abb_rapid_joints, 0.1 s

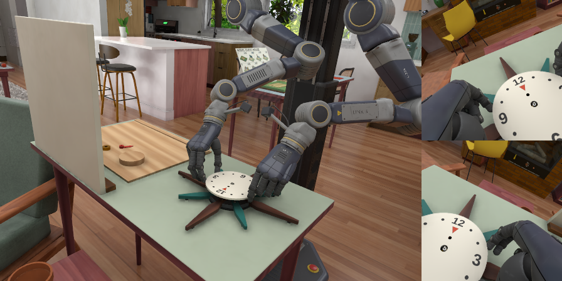R joints -87 60 116 94 -22 -43 -35, 450 7 826, -2 25 -97, 100 -1 -2, 46, tips 15 16 125, 24 77 125, 6 77 125, -9 40 66, -21 39 59. L joints 88 35 -121 106 9 -51 57, 431 154 826, 4 -26 -96, -99 -15 0, 29, tips 15 -16 124, 15 -77 126, 7 -44 75, -10 -40 66, -22 -39 60. Torso joints 643. Base. Camera 1006 496 1217, -70 -62 -37, -68 73 6
T_ROB_R: MoveAbsJ [-86.6,60.4,116.5,93.5,-21.7,-43.0,-35.4], vmax, fine, tool0;
T_ROB_R: g_MoveTo 45.8;
T_ROB_R: Set_thumb [14.9,16.4,124.6];
T_ROB_R: Set_index [23.5,77.4,125.5];
T_ROB_R: Set_middle [6.2,77.1,125.3];
T_ROB_R: Set_ring [-9.4,40.2,66.1];
T_ROB_R: Set_little [-20.9,39.0,59.5];
T_ROB_L: MoveAbsJ [87.8,34.9,-120.8,105.6,9.0,-51.4,57.5], vmax, fine, tool0;
T_ROB_L: g_MoveTo 29.0;
T_ROB_L: Set_thumb [15.2,-16.4,124.3];
T_ROB_L: Set_index [15.3,-77.1,125.7];
T_ROB_L: Set_middle [6.5,-43.8,74.6];
T_ROB_L: Set_ring [-9.9,-40.3,66.4];
T_ROB_L: Set_little [-21.5,-39.1,60.0];
Set_torso [642.8];
Set_base [0.0,0.0,0.0];

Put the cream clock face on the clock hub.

T_ROB_R: MoveAbsJ [-86.2,60.2,116.4,92.6,-22.0,-42.6,-35.2], vmax, fine, tool0;
T_ROB_R: g_MoveTo 44.9;
T_ROB_R: Set_thumb [17.2,17.3,124.7];
T_ROB_R: Set_index [24.1,76.8,125.3];
T_ROB_R: Set_middle [7.0,77.0,125.1];
T_ROB_R: Set_ring [-9.4,40.2,66.0];
T_ROB_R: Set_little [-20.7,39.1,59.5];
T_ROB_L: MoveAbsJ [88.5,34.5,-121.8,105.3,8.2,-50.6,58.1], vmax, fine, tool0;
T_ROB_L: g_MoveTo 27.9;
T_ROB_L: Set_thumb [17.3,-17.3,124.4];
T_ROB_L: Set_index [15.7,-76.2,125.8];
T_ROB_L: Set_middle [6.5,-43.8,74.7];
T_ROB_L: Set_ring [-10.2,-40.7,65.8];
T_ROB_L: Set_little [-21.3,-39.1,60.0];
